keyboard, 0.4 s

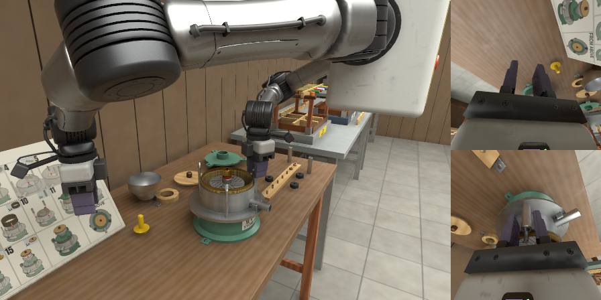R 96 357 815, 0 100 0, 49 0 -87, 28. L -287 317 546, 0 100 0, -24 0 97, 30. Base. Camera 505, 0 34 94, 100 -1 0

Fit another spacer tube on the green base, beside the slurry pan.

R> r4
